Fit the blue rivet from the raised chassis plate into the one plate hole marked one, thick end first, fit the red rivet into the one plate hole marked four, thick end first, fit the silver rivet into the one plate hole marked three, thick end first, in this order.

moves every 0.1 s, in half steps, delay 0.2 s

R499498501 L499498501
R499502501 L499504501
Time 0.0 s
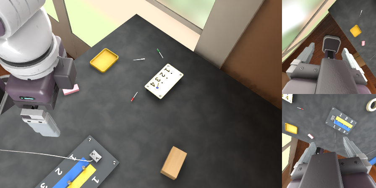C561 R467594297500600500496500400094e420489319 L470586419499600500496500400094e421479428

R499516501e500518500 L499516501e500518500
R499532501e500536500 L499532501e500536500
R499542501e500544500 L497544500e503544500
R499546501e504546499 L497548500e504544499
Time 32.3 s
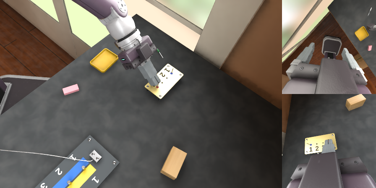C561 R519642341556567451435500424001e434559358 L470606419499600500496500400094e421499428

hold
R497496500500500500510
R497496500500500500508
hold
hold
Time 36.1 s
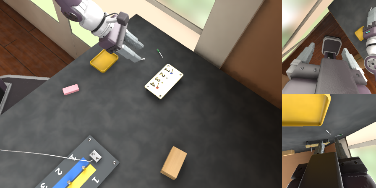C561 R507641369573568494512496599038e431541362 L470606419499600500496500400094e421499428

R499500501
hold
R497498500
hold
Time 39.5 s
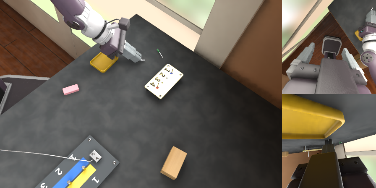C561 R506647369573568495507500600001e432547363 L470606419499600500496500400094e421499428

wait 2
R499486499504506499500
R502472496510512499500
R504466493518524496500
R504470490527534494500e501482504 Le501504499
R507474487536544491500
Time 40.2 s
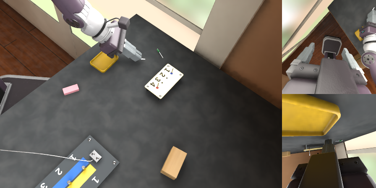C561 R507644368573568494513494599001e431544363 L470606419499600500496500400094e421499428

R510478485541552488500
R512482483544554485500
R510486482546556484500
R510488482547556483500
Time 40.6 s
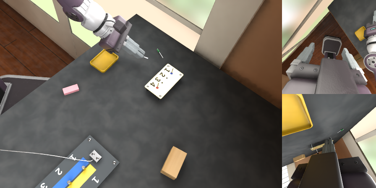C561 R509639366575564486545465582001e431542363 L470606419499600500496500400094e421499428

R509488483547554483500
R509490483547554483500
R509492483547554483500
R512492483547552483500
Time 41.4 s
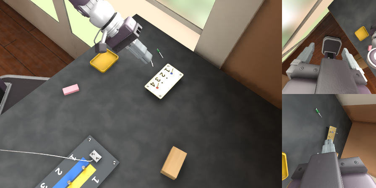C561 R514635358574560468558420485001e430546364 L470606419499600500496500400094e421499428

R510492482547552477500
R510492482546552476500
R510492485546550476500
R510494485544550477500
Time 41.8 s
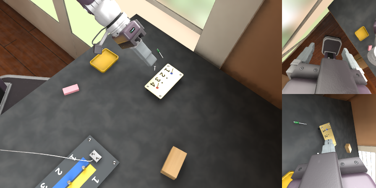C561 R517634354570560461528427438001e431549363 L470606419499600500496500400094e421499428

R509494483546552476500
R509494483544552474500
R510496485543552476500
R510498485540548475500
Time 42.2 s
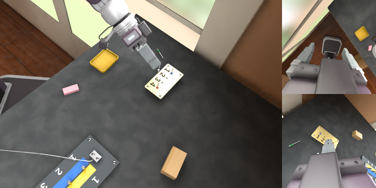C561 R520633351564562455484453413001e432552362 L470606419499600500496500400094e421499428

R507502485536544477500
R506504489532536481500
R506506492524528485500
R503512494517520489500
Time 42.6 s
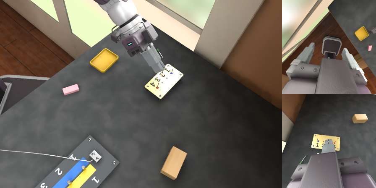C561 R522633347559565452447486416001e434555361 L470606419499600500496500400094e421499428

R500514494510514493500
R499508496506506497500
hold
R497498500
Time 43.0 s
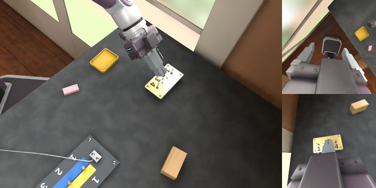C561 R523636346556566451435499424001e435558361 L470606419499600500496500400094e421499428

hold
hold
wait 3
R497502500
R497506500
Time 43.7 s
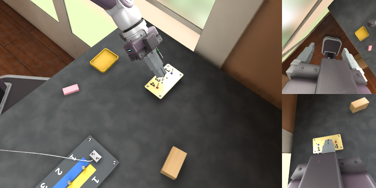C561 R523636346557567451435500424001e435558361 L470606419499600500496500400094e421499428

R500506500
R500504500
R497502500
R496502498
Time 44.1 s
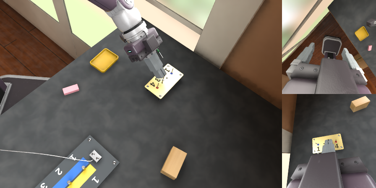C561 R523638346557567451435500424001e435560361 L470606419499600500496500400094e421499428

R497502500
R497502500
R497502500
hold
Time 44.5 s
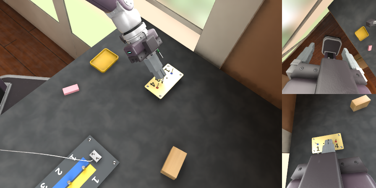C561 R523639346557567451435500424001e435561361 L470606419499600500496500400094e421499428

hold
R499502499
hold
R497502500
hold
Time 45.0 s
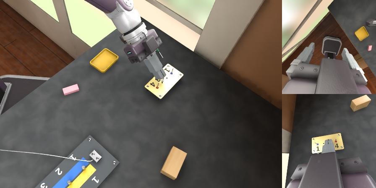C561 R523640346557566451435500424001e435561361 L470606419499600500496500400094e421499428

hold
R497502500
R497508500
R497508500
R499504499
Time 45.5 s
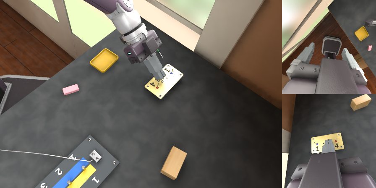C561 R523640346557567451435500424001e435562361 L470606419499600500496500400094e421499428

hold
hold
R499498501500502500510
R499498501500502500508
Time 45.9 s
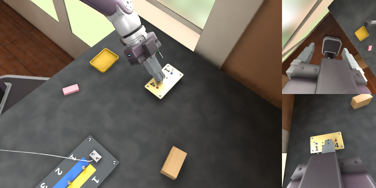C561 R523642346557567451435500424001e435563361 L470606419499600500496500400094e421499428

hold
hold
hold
hold
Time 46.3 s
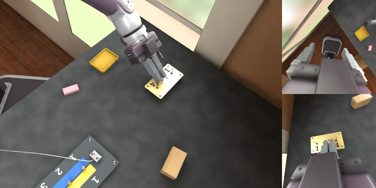C561 R523642346556567451434500424008e435563361 L470606419499600500496500400094e421499428

R489488505
R480476514
R470464523e487456512 Le503504500
R461456529500500500540
R455448534500500500540
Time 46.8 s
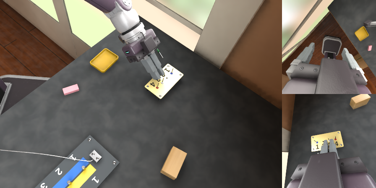C561 R520638348556567451435500424008e433557363 L470606419499600500496500400094e421499428

R455444537500500500531
R461448532
R468454522
R478464515
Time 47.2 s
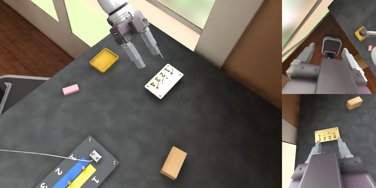C561 R512627356557566452435501424057e426545366 L470606419499600500496500400094e421499428

R487474510
R493484504
hold
hold
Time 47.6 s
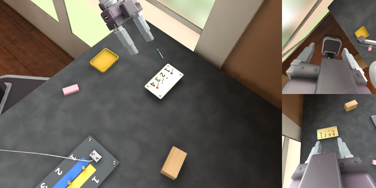C561 R508620360557566452435500424057e423540367 L470606419499600500496500400094e421500428

hold
hold
hold
hold
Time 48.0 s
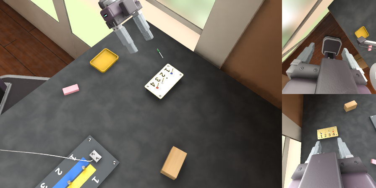C561 R508620359557567451435500424057e423540367 L470606419499600500496500400094e421499428

hold
hold
hold
hold
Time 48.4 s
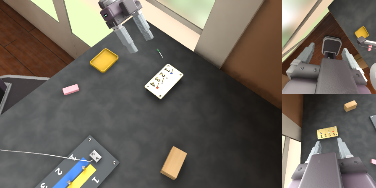C561 R508620359557567451435500424057e423540367 L470606419499600500496500400094e421499428

done
